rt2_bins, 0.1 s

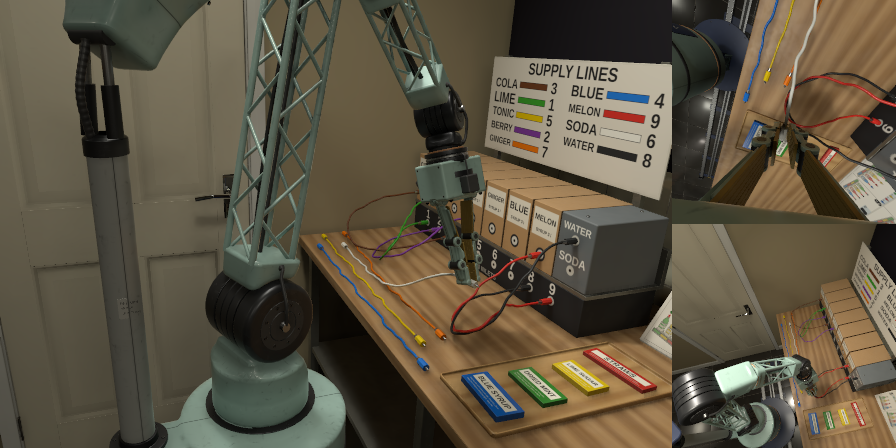R 101 -461 187, -29 -12 -95, 28 -96 4, 15. Base. Camera -791 156 638, 89 -32 -32, -33 -94 2

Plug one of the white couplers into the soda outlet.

0 124 121 137 124 125 141 244 128 128 128
